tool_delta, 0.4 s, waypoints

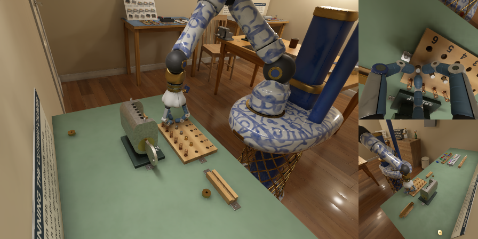R 8 488 674, 0 100 0, 44 0 -90, 18, tips 0 -17 133, 14 8 132, -15 8 132. Base. Camera 514, 4 58 82, 100 -7 0

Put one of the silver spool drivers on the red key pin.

R500500508500500500501t500500499i500499500m501499500 B500500500
